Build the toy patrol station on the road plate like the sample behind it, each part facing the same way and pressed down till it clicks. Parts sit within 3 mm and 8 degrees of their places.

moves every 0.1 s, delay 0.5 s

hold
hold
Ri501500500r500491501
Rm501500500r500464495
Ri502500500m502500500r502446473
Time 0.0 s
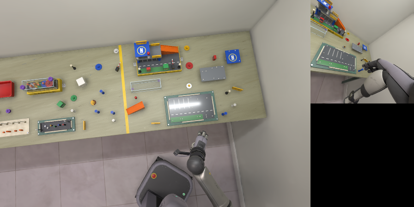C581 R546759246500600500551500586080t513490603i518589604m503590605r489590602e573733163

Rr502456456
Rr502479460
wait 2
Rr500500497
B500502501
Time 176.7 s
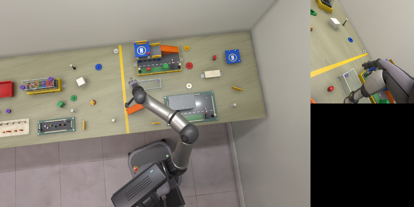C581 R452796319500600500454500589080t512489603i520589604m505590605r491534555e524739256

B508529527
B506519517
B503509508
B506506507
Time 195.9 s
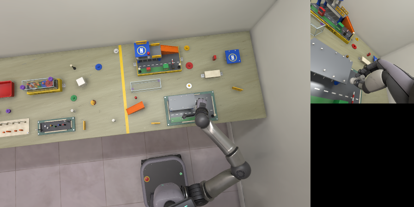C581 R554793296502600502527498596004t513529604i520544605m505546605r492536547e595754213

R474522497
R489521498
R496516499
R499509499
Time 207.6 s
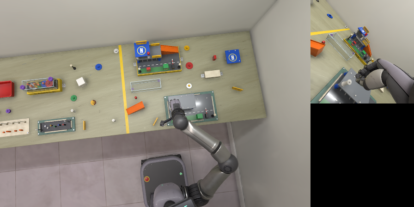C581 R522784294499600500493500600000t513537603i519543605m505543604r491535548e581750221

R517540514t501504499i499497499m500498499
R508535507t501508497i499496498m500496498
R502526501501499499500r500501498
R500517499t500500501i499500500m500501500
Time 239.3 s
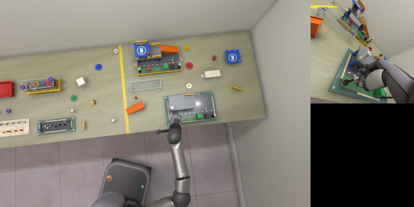C581 R523808276500600502527498596003t512532604i520548605m505547605r491533556e527767179

R499503500t502495501i500503500m500505500
R499502500t502488500i501509499m499511499
R499501500t501486500i501511499
R499498500i500510499m500505500
R498494500t499498500i499503501
R497486500t499502500i499499501e499499501
R496477501e497496503
R489465503500498500500e492491506
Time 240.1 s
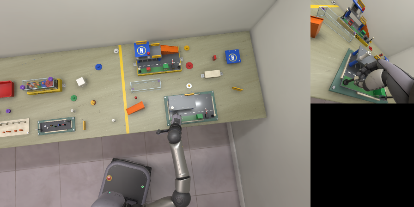C581 R523808276500600501527499596011t513528605i520550605m505552605r491533556e527767179

R482458505500497500500
R478460505500496500500
R481468505500497500500
R487480503500498500500
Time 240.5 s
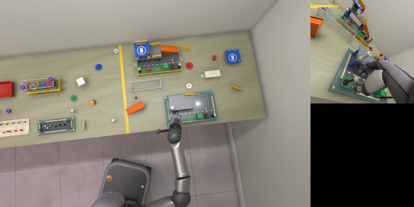C581 R523807276500600501527499596025t513520605i520558605m505557605r491533556e527766179

hold
hold
hold
hold
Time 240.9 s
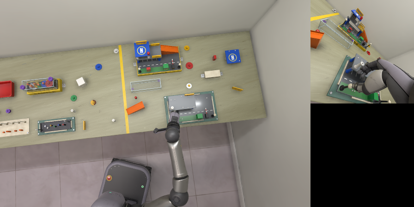C581 R517792278500600501523499597023t513521605i520557605m505557605r491533556e522761182

B501501503
B505503511
B509506523
B514510535
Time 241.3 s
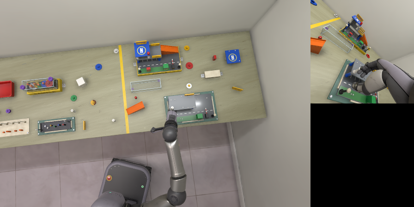C581 R515789279500600501522500597023t513521605i520557605m505557605r491533556e521760183

B518513546
B521515556
B524517564
B526519569
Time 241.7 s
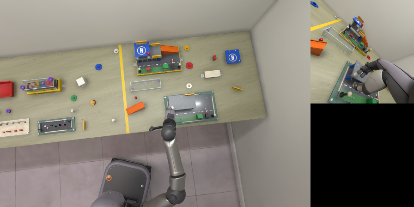C581 R512789282500600501520499598023t513521605i520557605m505557605r491533556e520760185

B527521573
B528522575
B528521575
B527520573
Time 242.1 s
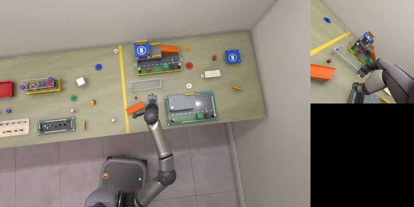C581 R480789306500600501502499600023t513521605i520557605m505557605r491533556e505760213

B526519569
B524517562
B520515554
B516512545
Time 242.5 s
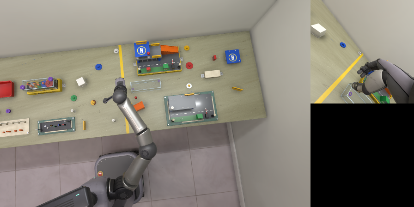C581 R434789327500600500480500598023t513521605i520557605m505557605r491533556e479760242

B513509534
B509506522
B504503510
hold
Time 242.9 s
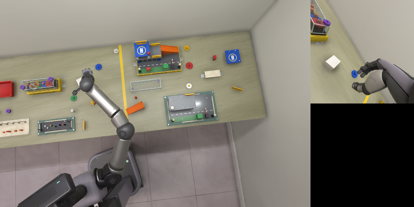C581 R396789337500600500463500593023t513521605i520557605m505557605r491533556e459760259

hold
hold
hold
hold
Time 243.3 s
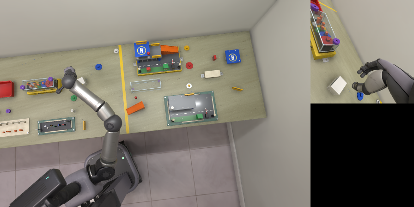C581 R376789338500600500454500589023t513521605i520557605m505557605r491533556e442760268

hold
R500510499t500498500i500502500m500502500
R500523499t500490500i500510500m500511500
R500539500t500482500i500519500m500519500
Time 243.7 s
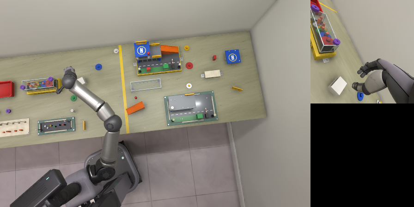C581 R376789338500600500454500589023t513521605i520557605m505557605r491533556e442760268

R500547500t500483500
R500546500
R500537499e506514505
R499525499500499500500
R500516499
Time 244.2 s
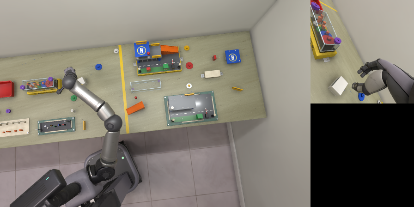C581 R376794338500600500454499589033t512517605i520562606m505563605r491533556e444762269

R500508499
hold
hold
hold
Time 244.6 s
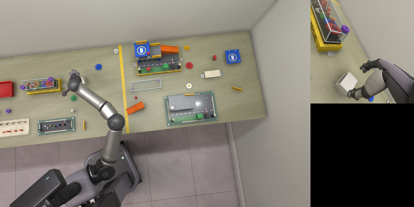C581 R376810339500600500454500589061t512502605i520576606m505576605r491533556e446767270

R499507499
R499515499500500499500t500502500i500497500m500496500
R499520499t500503500i500496500m500495500
R499519499i500496500m500495500
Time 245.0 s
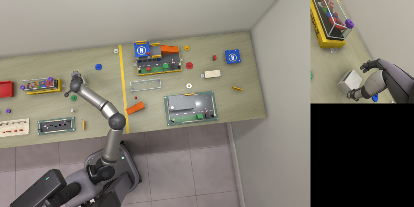C581 R377813339500600500454500589061t512502605i520576606m505576605r491533556e446767271

R499513499t500503500i500496500m500495500
Rt500503500i500496500m500495500
Ri500496500m500495500
Rt500503500i500495500m500495500
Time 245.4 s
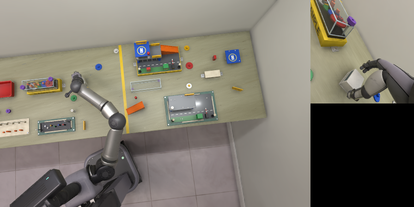C581 R376817339500600500454500589057t512503605i520574606m505573605r491533556e446768271

Rt500503500i500495500m500495500
Rt500503500i500495500m500495500
Rt500499500i500495500m501500500
Ri500494500m500501500
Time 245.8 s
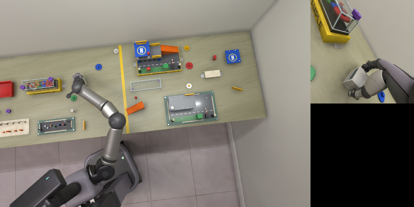C581 R376821339501600500454500589050t513506605i520570606m505568605r491533556e446769271

Rt500503500i500499500m500498500
R500497499t501509499i500498499m499495499r500501498
R502489499500498500500t501515499i499497499m500493499r500500497
R505478498500494500500t501512499
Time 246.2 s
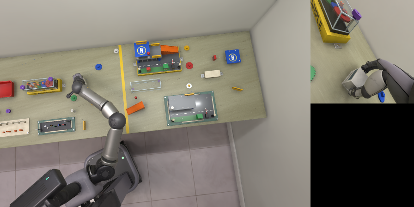C581 R376821339501600500454500589044t513508605i520564606m505564605r491533556e446769271

R512468496500486500500t500513499i499493499m500493498r500500498
R520464495500478500500r500500498
R525463494500472500500r500500498
R528464493500470500500e519509496
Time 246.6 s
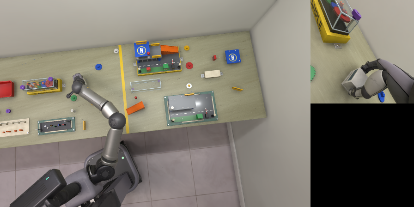C581 R377820339501600500453500588042t513508605i520563605m505563605r491534554e446769271

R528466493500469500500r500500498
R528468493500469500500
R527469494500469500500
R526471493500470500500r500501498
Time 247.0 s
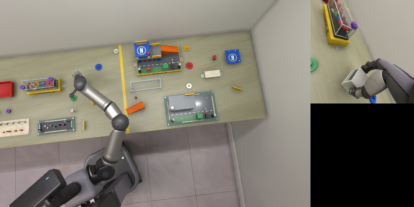C581 R381810337501600500438500578041t513509605i520563605m505562605r491534552e450768270

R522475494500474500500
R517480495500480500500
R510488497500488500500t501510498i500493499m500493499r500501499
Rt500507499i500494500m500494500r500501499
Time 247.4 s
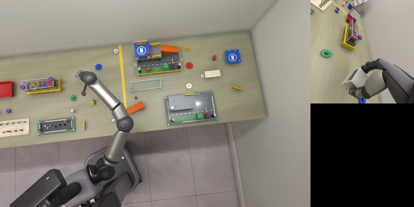C581 R393797335500600500411500545041t513508605i520563605m505562605r491534550e456771268

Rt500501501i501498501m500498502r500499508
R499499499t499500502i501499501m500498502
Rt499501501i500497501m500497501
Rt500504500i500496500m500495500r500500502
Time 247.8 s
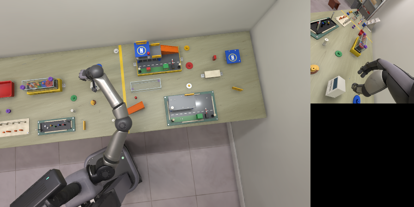C581 R399790334500600500402500522024t513520604i519557604m505556604r491535548e454770269

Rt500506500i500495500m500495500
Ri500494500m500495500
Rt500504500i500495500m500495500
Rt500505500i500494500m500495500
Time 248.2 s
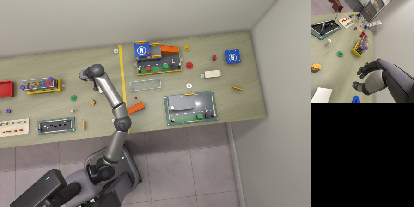C581 R400789333500600500402500519016t513523605i520552605m505551605r491534555e453770269

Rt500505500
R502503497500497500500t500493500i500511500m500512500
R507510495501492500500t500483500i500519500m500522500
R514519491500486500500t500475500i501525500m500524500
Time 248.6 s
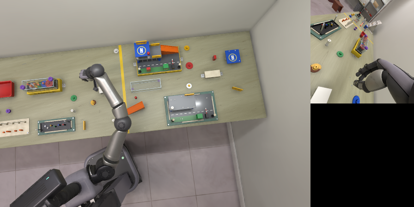C581 R400789333500600500402500519005t513528605i520547606m505546605r491534556e453770269

R520528487500479500500t500477500i500524499m500523500
R523535484500476500500
R523538484500475500500
R519536486500479500500
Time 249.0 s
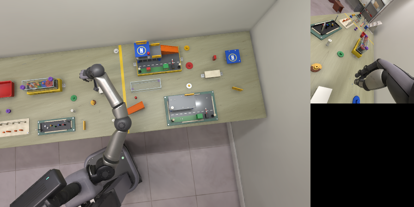C581 R400790333500600500402500517006t513529605i520548606m505548605r491534556e453770269

R513530490500486499500
R507522494500492499500
R503515497
R501509499500499500500
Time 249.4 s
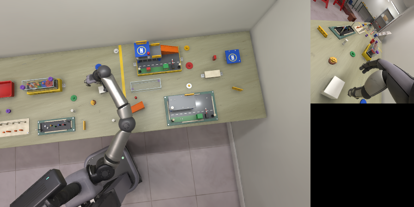C581 R408802328500600500401500489059t513504605i520575605m505575606r491534556e460776268

hold
R499501499
hold
hold
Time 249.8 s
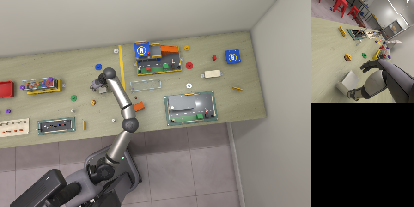C581 R412811326500600500403500475060t513503605i520576605m505576606r491534556e462779267

hold
R499507499
R499515499e503509500
R499521499
R499520499
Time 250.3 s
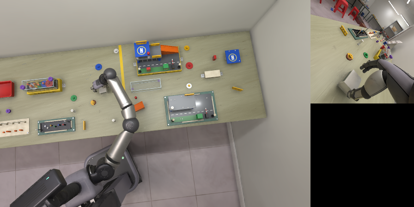C581 R412813326500600500403500475060t513503605i520576605m505576606r491534555e462780267

R499513499
hold
hold
Rt500503500i500495500m500496500
Rt500504500m500495500
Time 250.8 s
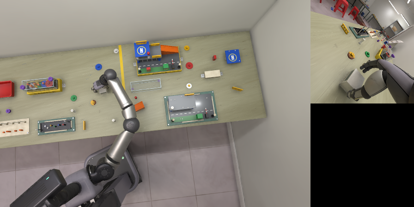C581 R412818326500600500403500475060t513503605i520576605m505576606r491534556e463783267

Ri500494500m500495500
Rt500503500i500495500m500495500
Rt500503500i500495500m500495500
Rt500503500i500495500m500495500
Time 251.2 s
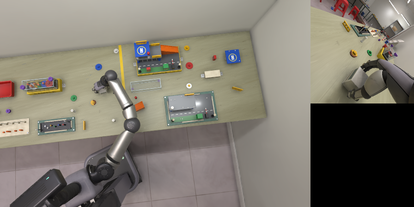C581 R412821326500600500403500475060t513503605i520576605m505576606r491534556e464783267

Rt500504500i500495500m500495500
Rt500504500i500495500m500494500
Rt500499500i499500500m500494500
Rt500503500i499499500m500498499
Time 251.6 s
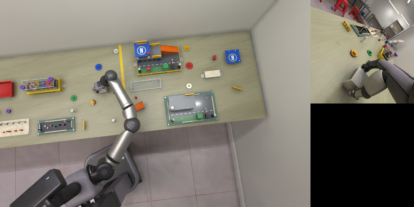C581 R412821326500600500403500475050t513507605i520568605m505569606r491534556e464783267

Rt500511499i499496499m500497498r500500498
Rt501518498i500493499m500495498
Ri500493499m500493498r500500497
Rt501517498i499491499m500491498
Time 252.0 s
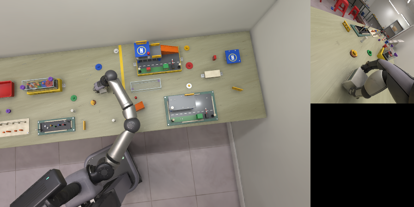C581 R412821326500600500403500475043t513508605i520564605m505565606r491534556e464783267

Rr500500498
Rr500500498
Rr500500498
hold
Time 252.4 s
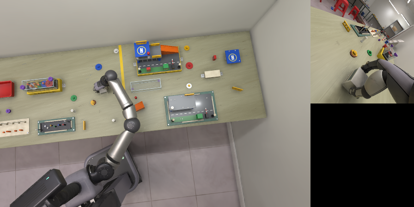C581 R412821326500600500403500475041t513510605i520564605m506564605r491534554e464783267

R500497499m499492498r500501498
R499487500
R498473501500501500500
R496457505500503500500r500501498
R494445508500506500500
R492438511500508500500
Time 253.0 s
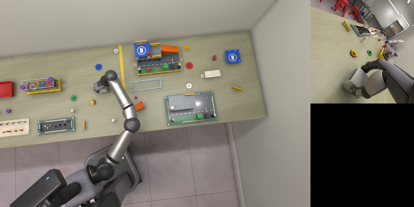C581 R412821326500600500403500475041t513510605i519563605m506563605r491534550e464783267

R491438511500508500500
R492446510500507500500
R493457508500506500500
R496474504
